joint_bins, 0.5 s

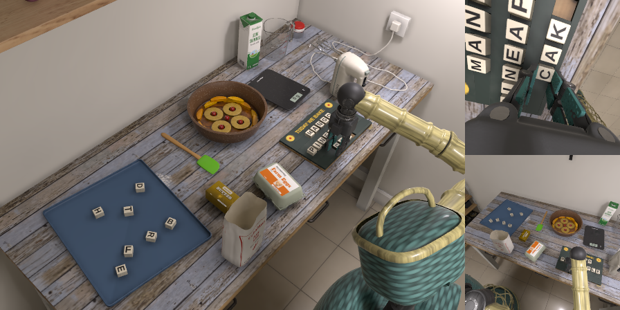R joints 104 110 92 120 -86 -105 110, 389 -678 38, 0 0 -100, -98 18 0, 27. Torso joints 486. Base. Camera 147 506 1217, 33 -59 -74, -85 -52 4

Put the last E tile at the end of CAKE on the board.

129 126 132 127 130 123 129 91 128 128 128 128
